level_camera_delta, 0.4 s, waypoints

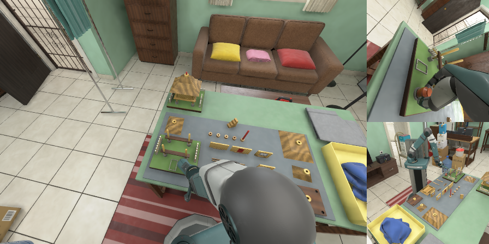R 25 744 237, 26 94 24, -70 1 72, 14, tips 16 26 125, 15 66 125, 7 45 62. Base. Head 72 54. Camera 803, 0 81 58, 100 0 0

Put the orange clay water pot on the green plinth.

R500508500500500500486t500513497i502488497m500500500 B500500500
